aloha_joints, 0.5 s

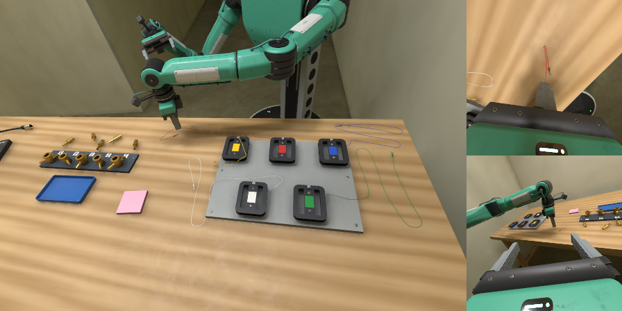R joints 26 27 8 114 -86 79 -26, 574 -229 185, 39 91 -16, 90 -41 -14, 110. L joints 89 11 -87 57 -92 93 -166, 740 58 52, -1 2 -100, -53 -85 -1, 0. Torso joints 494. Camera 1005 722 586, -40 -55 -74, -71 70 -13
[1.561, 0.187, -1.524, 0.990, -1.614, 1.622, -2.897, 0.00, 0.452, 0.468, 0.147, 1.991, -1.506, 1.386, -0.452, 1.00, 0.494]

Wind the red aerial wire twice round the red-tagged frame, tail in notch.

[1.585, 0.151, -1.511, 0.868, -1.604, 1.629, -2.908, 0.01, 0.451, 0.468, 0.148, 1.988, -1.505, 1.387, -0.455, 1.00, 0.494]
